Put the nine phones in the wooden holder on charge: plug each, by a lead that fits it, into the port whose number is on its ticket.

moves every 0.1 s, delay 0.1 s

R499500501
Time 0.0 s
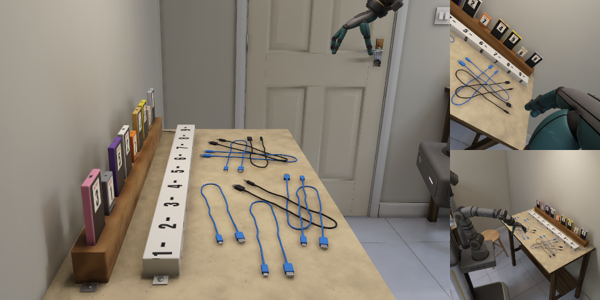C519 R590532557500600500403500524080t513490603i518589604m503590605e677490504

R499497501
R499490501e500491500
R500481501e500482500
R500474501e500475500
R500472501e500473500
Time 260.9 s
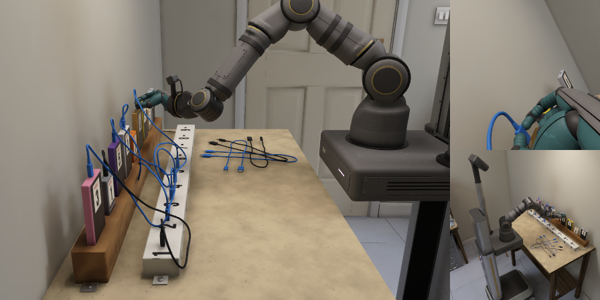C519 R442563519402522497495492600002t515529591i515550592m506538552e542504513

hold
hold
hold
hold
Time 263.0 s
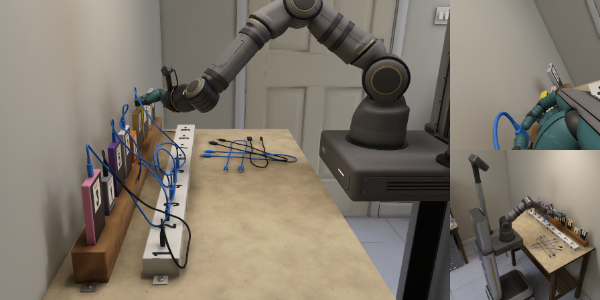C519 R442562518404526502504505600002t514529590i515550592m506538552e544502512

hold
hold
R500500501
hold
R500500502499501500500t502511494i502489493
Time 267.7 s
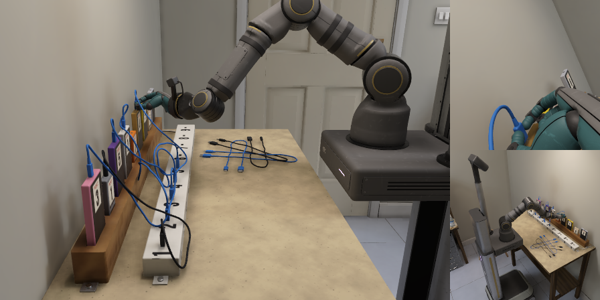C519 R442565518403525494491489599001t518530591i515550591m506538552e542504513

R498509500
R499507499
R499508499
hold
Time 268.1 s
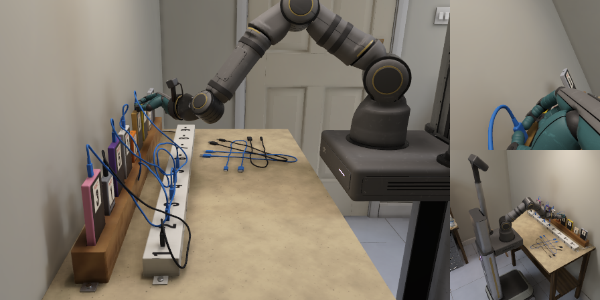C519 R442565518403525494491489599001t518530591i515550591m506538552e542504513

hold
R499504499497499499500t499517490i503483489
R499499499495499499500t499506497i501494497
R499496499493499499500t500499500i500501500
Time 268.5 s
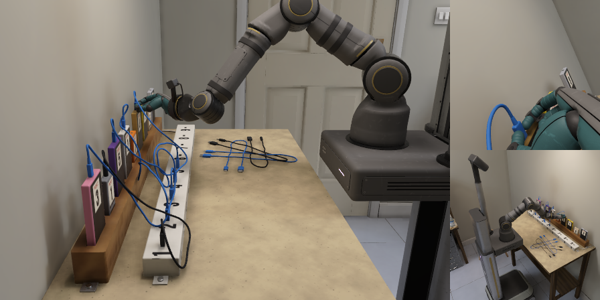C519 R442566518404525494491490599001t518530591i516550592m506538552e542504513

R500494499493500500500t500498500
R510493500495500500500i500502500
R521492501t501497500i500502500
R529492502502498500500t499494500i499505499m500499502
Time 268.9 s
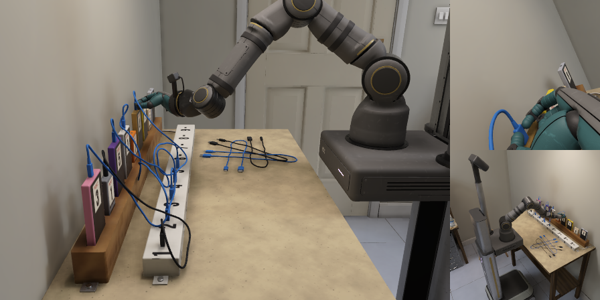C519 R443564518404526491491497600004t518528591i515552592m506538552e544502513

R532493503507495501500t498493501i499506500m500499505
R530494503515489501500t497495500m500498506
R529496503523483502500m500499506
R527496503529479502500t498499499m500500505
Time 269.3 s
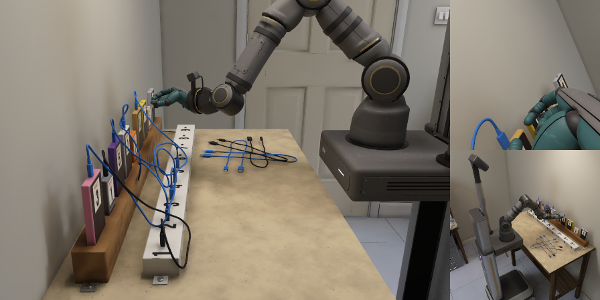C519 R455562518405526485480483597013t515521591i514558592m506536558e551495514

R527497503532477501500
R527498502532477500500m500500502
R527498502532477500500
R527499503532477499500
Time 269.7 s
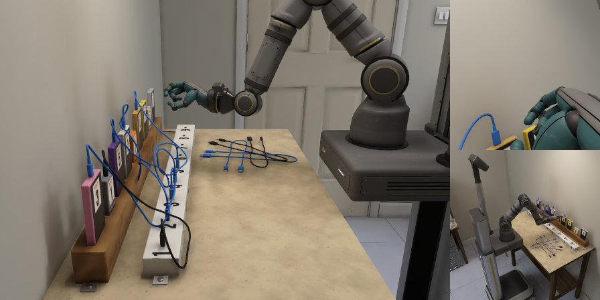C519 R463561519409532473460454579013t514521590i514558592m506536562e553492515

R527500503533477499500
R526502505533477499500
R525504506533477499500
R524508509533476498500
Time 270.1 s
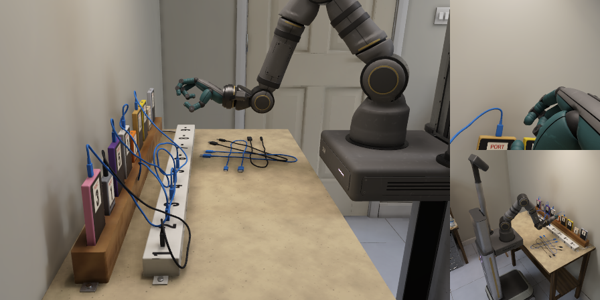C519 R472561520418545465443430544013t514521590i514558592m506536562e557490517

R522511511533476498500
R519514514532476498500
R515517516532476498500
R512520518532476497500
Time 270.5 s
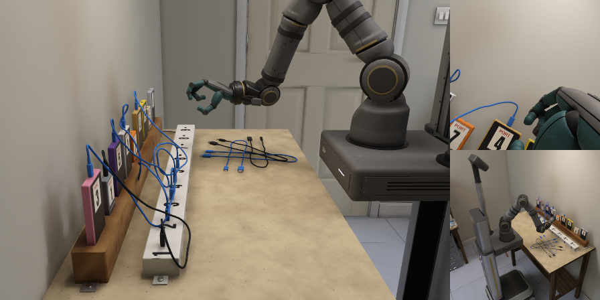C519 R480565523428560464436423499013t514521590i514558592m506536562e559490520

R509522519532475497500
R508523519532475497500
R507525519531475496500
R507526520531475495500
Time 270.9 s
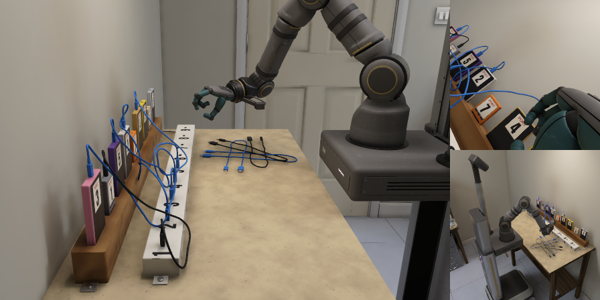C519 R483573530440574470442433454013t514521590i514558592m506536562e557493523

R507527520531474495500
R507528519530474494500
R506531516530473494500
R504533514530473493500
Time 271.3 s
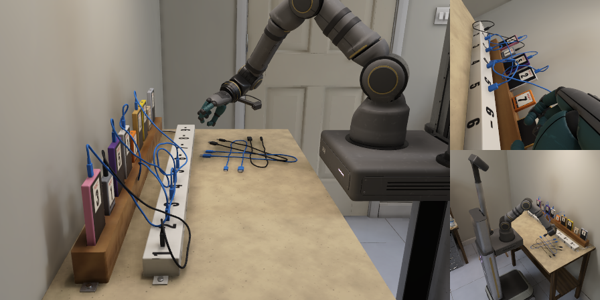C519 R486583536451585482458459419013t514521590i514558592m506536562e552497524

R503536511529474492500
R502536507524478492500
R501535504518483494500
R500525502511489496500
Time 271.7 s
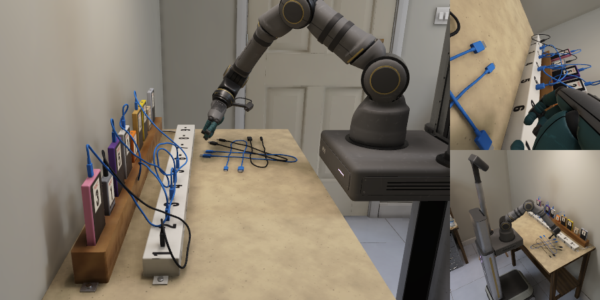C519 R488595540461592497483490402013t514521590i514558592m506536562e546503523

hold
R500504500
hold
hold
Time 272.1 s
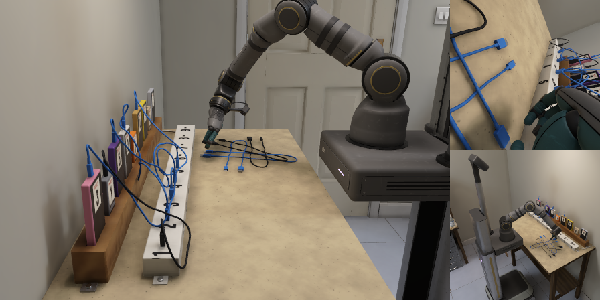C519 R488600541464593501490497401013t514521590i514558592m506536562e544506522

hold
hold
hold
R501500500
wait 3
R499507498500502500500
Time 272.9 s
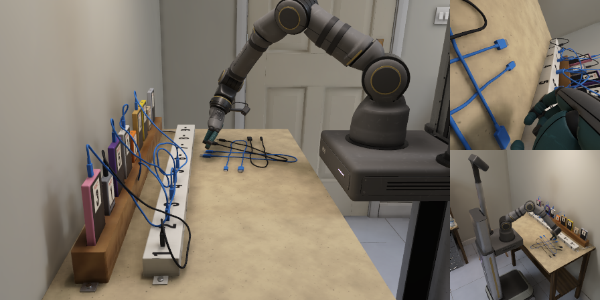C519 R488600541464593501489497401013t514521590i514558592m506536562e544506522

R498514496501504499500
R498519496
R499520498
R500516498
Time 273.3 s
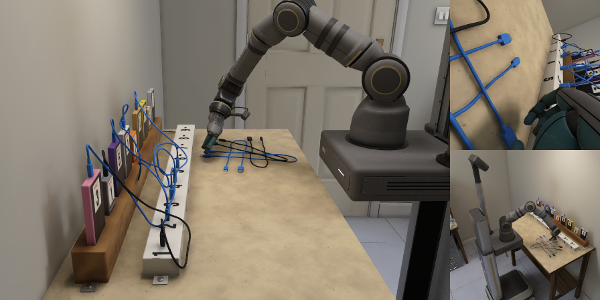C519 R487605540465593503486498401013t514521590i514558592m506536562e543507521

R499510498
R499506497
R499504496
hold
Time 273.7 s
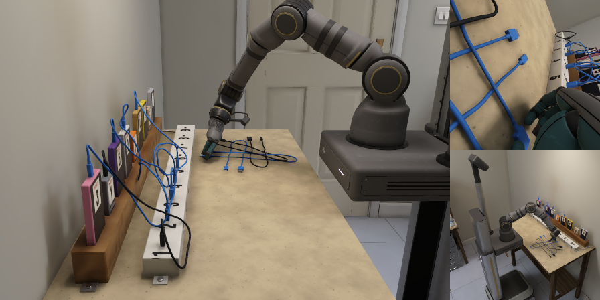C519 R487608539464593503486498401013t514521590i514558592m506536562e542509522

hold
hold
hold
Rt501503501i500497501
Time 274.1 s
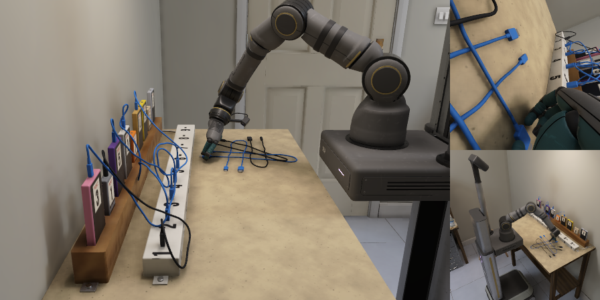C519 R487608539464593503486498401013t514521590i515557591m506536562e541509522

Rt501505501i500496501
Ri500496501
Ri501495500
Rt501502500i501495500
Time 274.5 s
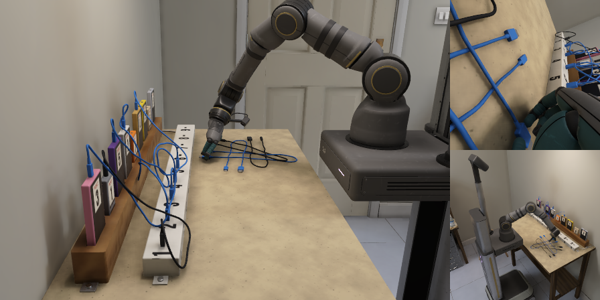C519 R487608538464593503486498401007t514525590i515553591m506536562e541509521

Rt501502500i501495500
Rt501499500i500499500
Rt500502498i500497498m500500498
Rt501506497i501495497m500500497
hold
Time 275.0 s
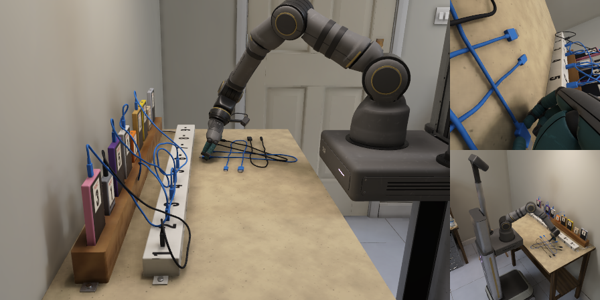C519 R487608538464593503486498401006t514525590i515551591m506536562e541509521

Rt501506498i501493498m500500497
Rm500500497
Rt501506498
Rm500500497
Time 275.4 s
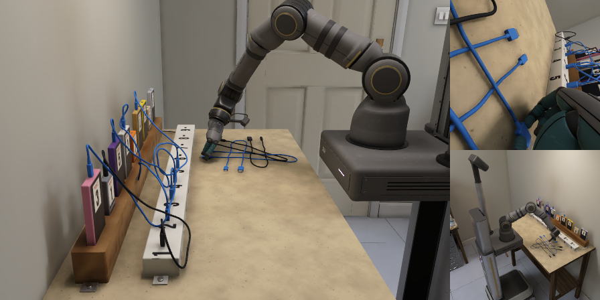C519 R487608538464593503486498401005t514526590i515551591m506536557e541509521

hold
hold
R500492502499501500500t501508497i501492497m500501498
R500482503497504500500t502509496i502491496
R500476505490512501500t501508497i501492496
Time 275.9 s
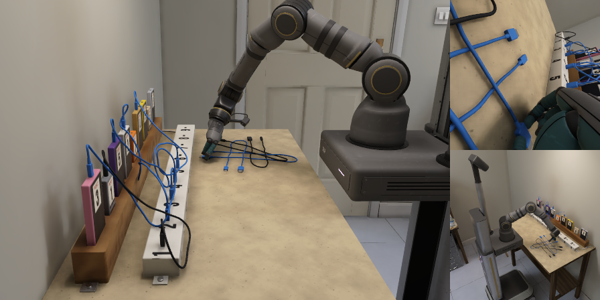C519 R487608538465593503486498401005t514526590i515551591m506537554e542509521

R501478506483521501500t501505499i501495498m500501499
R500482508478527501500t500504499i500496498
R500484510475529501500i501496498
R500485512474529502500
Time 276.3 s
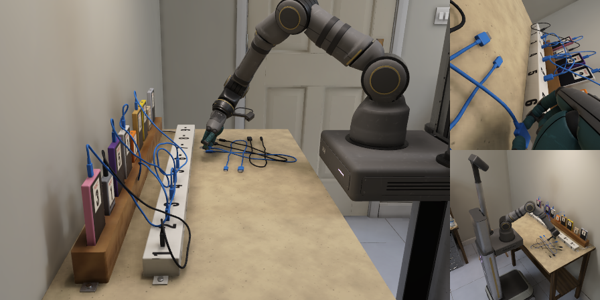C519 R487601540464593495467483407006t515526590i515550591m506538553e545506524

R501487514474529502500
R501489516473529502500
R501491517473528502500
R501492518472528502500
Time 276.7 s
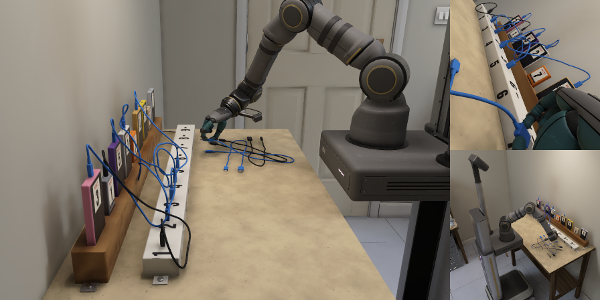C519 R487596544458588479437455437006t514526590i515550591m506538553e549506532

R500494519472527503500
R501495520472527503500
R501496520472527503500
R501496519472527503500
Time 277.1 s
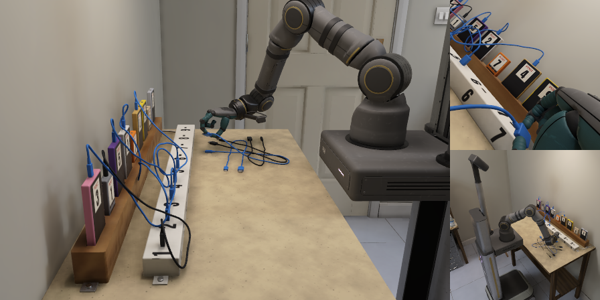C519 R487593549449580468425440472006t514526590i515550591m506538553e551508536

R501497519472527503500
R501497519472527503500
R502497520472527503500
R502497519472527503500
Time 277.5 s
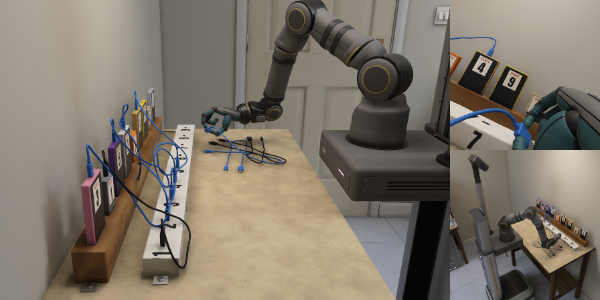C519 R487592556435566462425436517006t514526590i515550591m506538553e554509541

R501497519472528503500
R501496519472528503500
R501496519472528503500
R501496518472527503500
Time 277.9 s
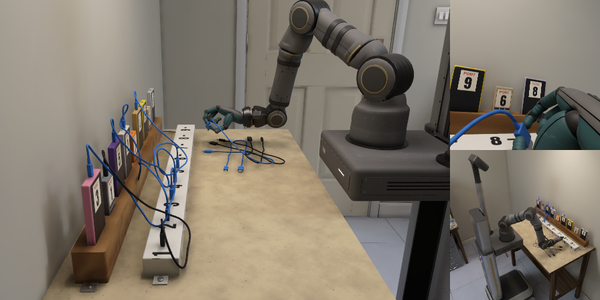C519 R487590563422552466439447559006t514526590i515550591m506538553e556509543

R500496518473527503500
R499497517473527503500
R497499517472528503500
R494504513472528503500t501505498i501495497
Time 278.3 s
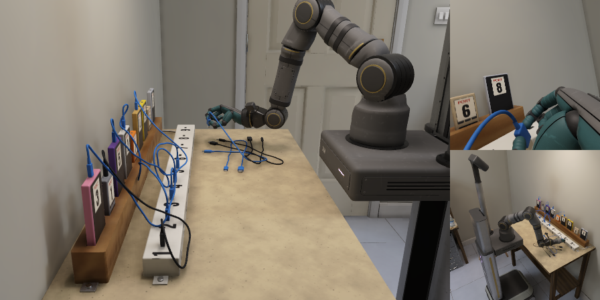C519 R486589569411540477464469588006t514526590i515550591m506538553e559507544

R491507508474526502500t501506498i501494497
R492508503481519501500t501507497i501493497
Rt501508496i501492496
Rt501507497i501493497
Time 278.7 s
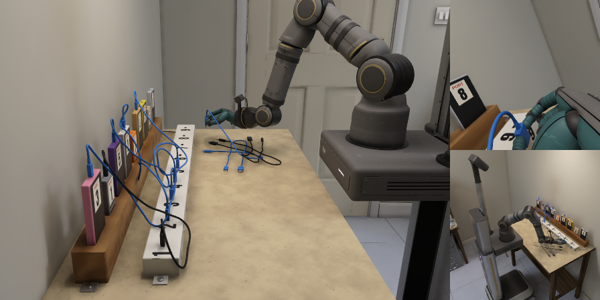C519 R484590573406533494492497600005t514526590i516550591m506538553e558505542

Rt501503499i501496498
hold
hold
hold
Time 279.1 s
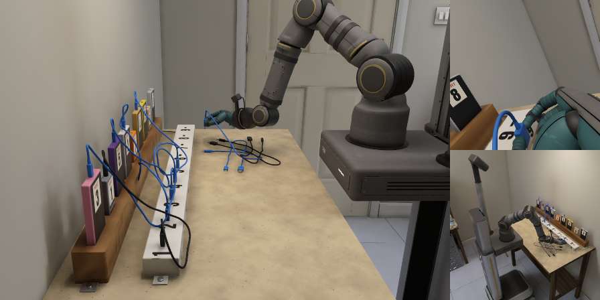C519 R484591573406533496496501600006t515526590i516550591m506538553e558505542

hold
hold
hold
hold
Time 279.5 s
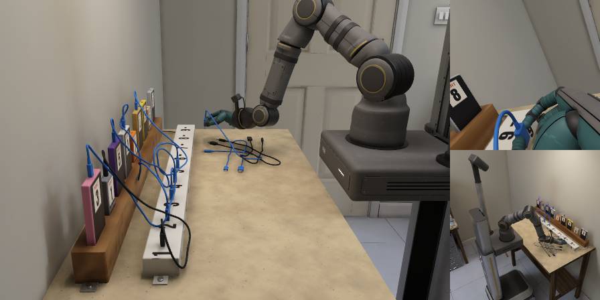C519 R484591573406533496496500600006t515526590i516550591m506538553e558505542

hold
R490500495499501499500t500505498
R481500490499502498500t501509497i501492496
R474501485498503497500t501510496i501491495
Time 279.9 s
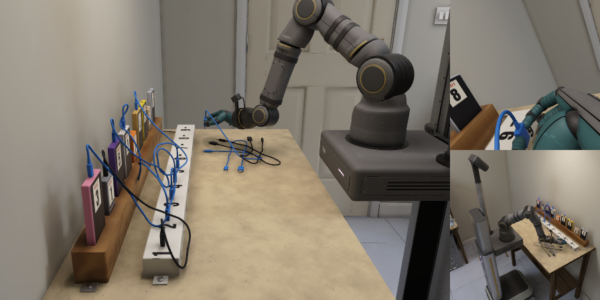C519 R482591573406533496496501600006t515526590i516550591m506538553e557505541

R472502483498503496500t501511496i501490495
R471501483498503496500
R472502484498503496500
R477503489i502489494
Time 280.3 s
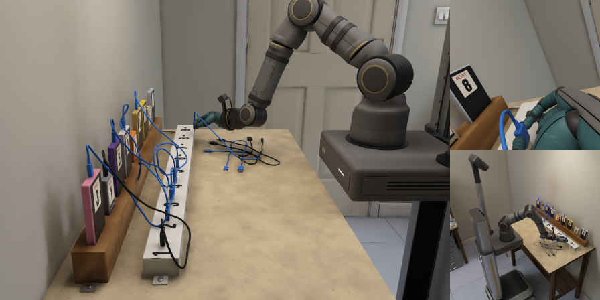C519 R474591568407537498499503600005t514526591i515550592m506538553e553506538

R483505494
R490505498
hold
hold
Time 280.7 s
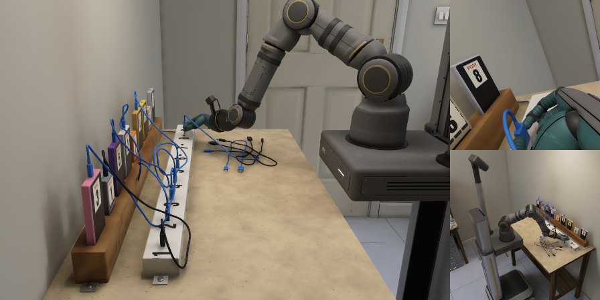C519 R468593565408539500501504600005t514526591i515550592m506538553e550508536

hold
hold
R500499499501500499500
R500500499502499499500
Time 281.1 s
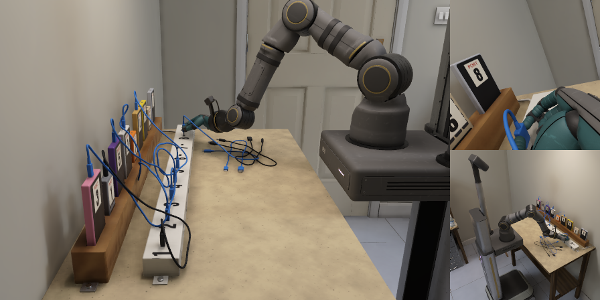C519 R467593565408539500501504600005t514526591i515550592m506538553e550509536

R500500499502499500500
R500502499
R500503500
R500504500
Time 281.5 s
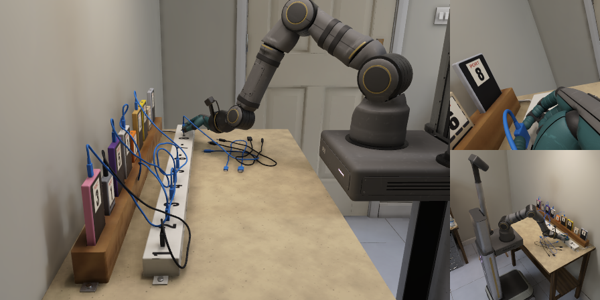C519 R467593565408539500500502600005t514526591i515550592m506538553e549509536

R500504500501500500500
R500503500
R499503500
R499503500501500500500t502513494i503487493
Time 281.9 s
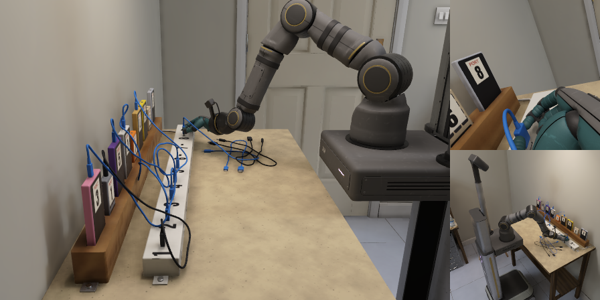C519 R468594565408539500500501600005t515526591i515550592m506538553e549510536

Rt501515492i503485491
Rt502517491i504483489
Rt501519489i504482487
Rt502521488i505480486
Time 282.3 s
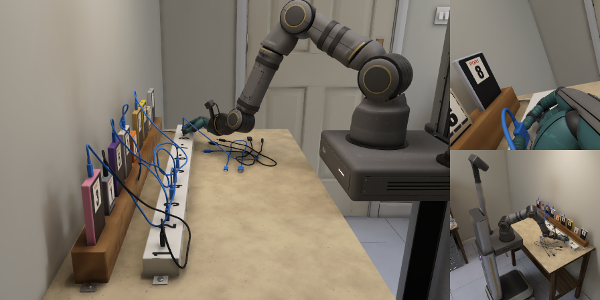C519 R467595565408539500500500600005t515526591i515550592m506538553e548510536

Rt502522487i505480485
hold
hold
R500501500499499501500
R500502500499497503500
